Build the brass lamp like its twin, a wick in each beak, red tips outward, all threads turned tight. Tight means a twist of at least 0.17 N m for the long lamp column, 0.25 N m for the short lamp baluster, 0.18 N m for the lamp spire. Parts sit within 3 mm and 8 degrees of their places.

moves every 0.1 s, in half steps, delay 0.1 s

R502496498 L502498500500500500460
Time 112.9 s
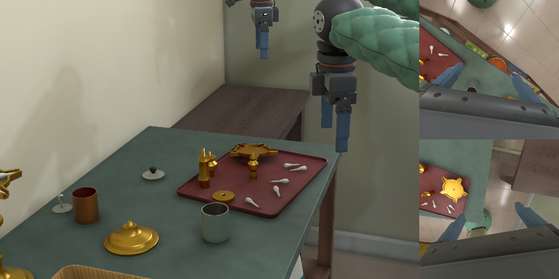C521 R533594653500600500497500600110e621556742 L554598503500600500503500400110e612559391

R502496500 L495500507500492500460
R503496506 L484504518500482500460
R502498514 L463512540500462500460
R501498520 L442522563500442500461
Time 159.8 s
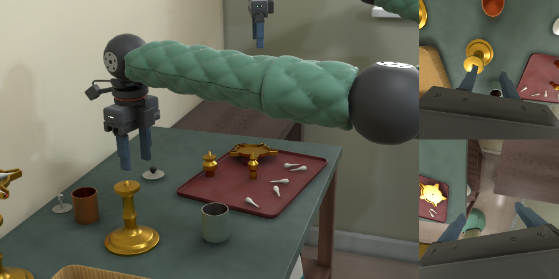C521 R533594683500600500497500600110e637564750 L463617526499600499556501583049e564562448

L562524606502486498500
L562524608502486500500
L564524612500486500500e478506558
L566524612500486500500e476510562
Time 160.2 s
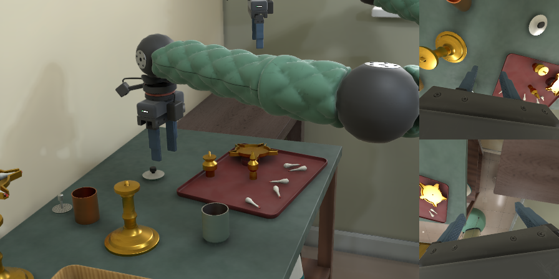C521 R533594682500600500497500600110e637564750 L477624552500600500546500589049e561563456

L564522608500486500500e477514564
L564524608502486500500e477518566
L559522603502488500500
L554520593502488500500
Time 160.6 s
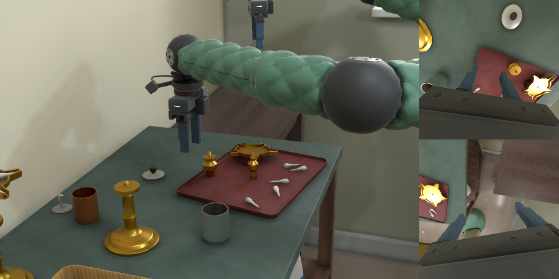C521 R533594683500600500497500600110e637564750 L489628572500600500538500592049e557564467

L540520571500492500500
L526522541500496500500
L512518514
L504506501502498500500
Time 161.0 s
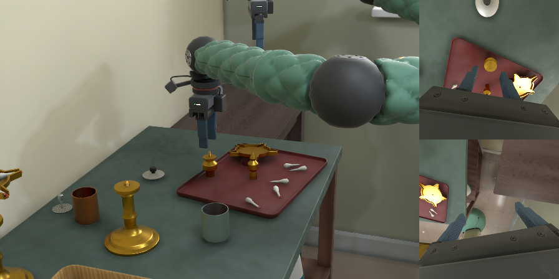C521 R533594683500600500497500600110e636563750 L496634585500600500533500594049e556566473

L502498498
hold
hold
L502518500
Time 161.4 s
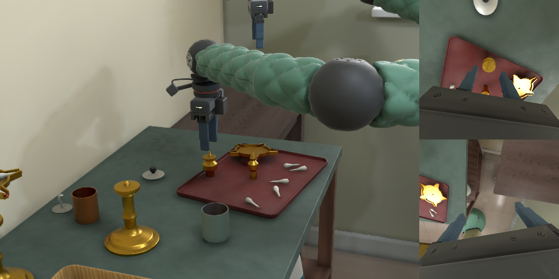C521 R533593682500600500497500600110e637563750 L496634585500600500533500594049e555566473

L502540498
L504560497
L502562498
L502554498
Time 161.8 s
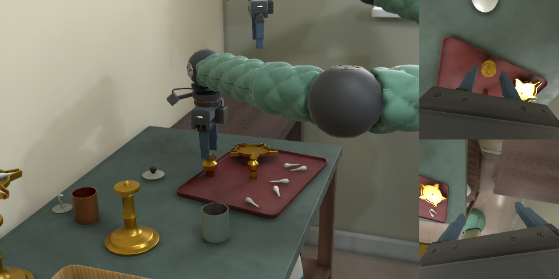C521 R533594683500600500497500600110e636563750 L496643585500600500533500594049e555572473

L502542498
L504518497
L504504497
hold
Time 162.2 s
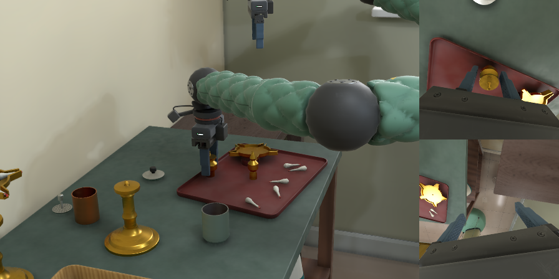C521 R533594682500600500497500600110e637563750 L496651585500600500533500594049e555575473

L502496500500500500460
L502498500500500500460
L502498498500500500460
L502498498500500500490
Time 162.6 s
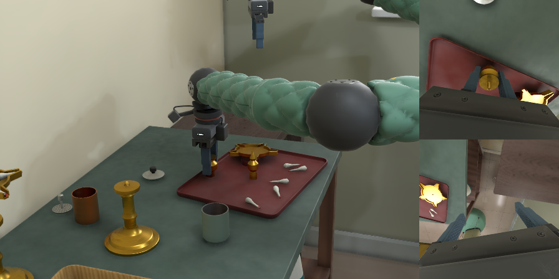C521 R533594682500600500497500600110e636563750 L496651585500600500533500594036e555575474

L502498498500500500490
L502498498500500500490
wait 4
L502484498
L502470498
L502446500
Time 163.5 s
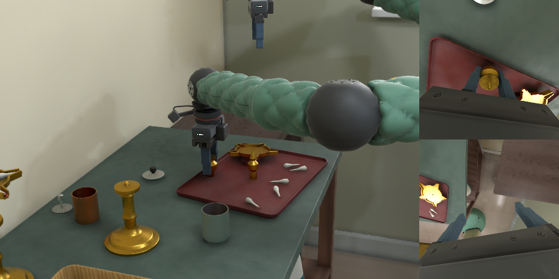C521 R532594682500600500497500600110e636563750 L496650585500600500533500594036e555574473

L504432499
L504436499
L502458498
L500480498
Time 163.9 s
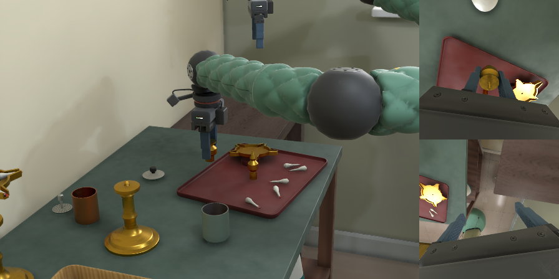C521 R533593682500600500497500600110e637563750 L496638585500600500533500594036e555569473

L500490498
hold
hold
L496490486500488500500
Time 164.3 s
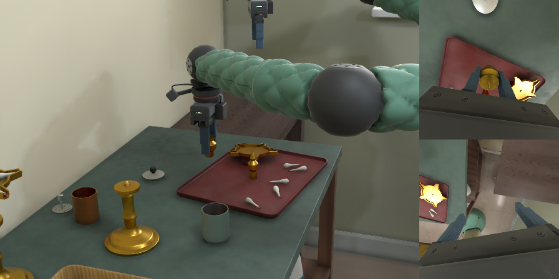C521 R532594682500600500497500600110e637563750 L495637585500600500533500594036e555569473

L488484469500472500500e500494500
L474474443500446500500
L463466424500426502500
L455460413500414502500
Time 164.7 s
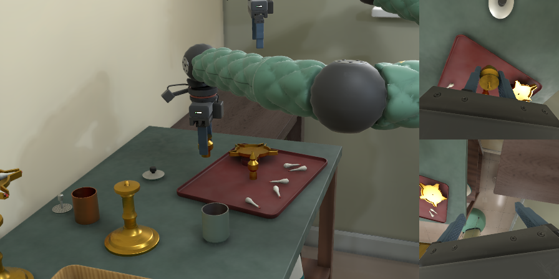C521 R533594683500600500497500600110e636563750 L491634577500600500506500600036e557565467

L455458409500408500500
L455458407500406500500
L452458406498406500500
L452458406498406500500
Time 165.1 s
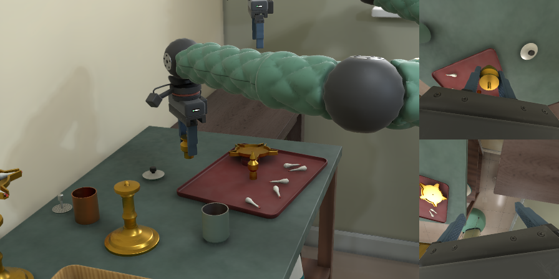C521 R533594682500600500497500600110e637564750 L482627559500600500444500583036e561561458

L453458408500406500500e508484485
L455460407500406500500e508484487
L453458408500406500500e507486491
L453458410500408502500e503490495
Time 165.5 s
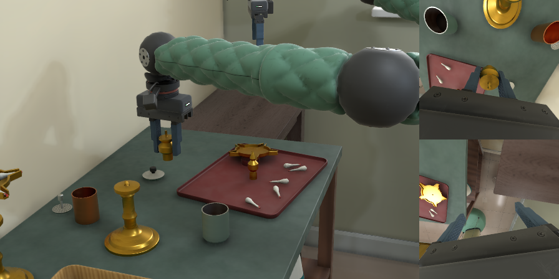C521 R533594682500600500497500600110e637564750 L470618538500600500402500521036e564556451

L455460407500408502500e502492498
L454460405500406502500e500490502
L455462413500412500500
L464480428500426500500
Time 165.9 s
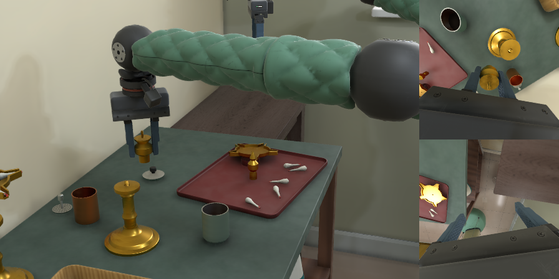C521 R533593682500600500497500600110e637564750 L460610519500600500410500457036e566552448

L474502445500444500500
L487520467498468502500
L496526486498486502500
L501518496500496500500
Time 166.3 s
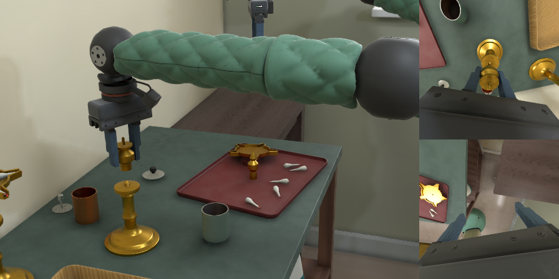C521 R532594682500600500497500600110e637564750 L456613512499600499424499435036e566554447

hold
hold
hold
L504498497
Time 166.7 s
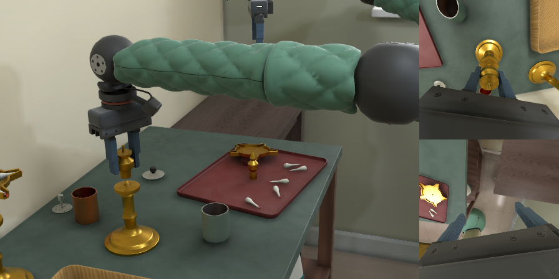C521 R533594682500600500497500600110e637564750 L456615512500600499425499434036e566554447

L504502497
L504506499
L502506500
L502506498
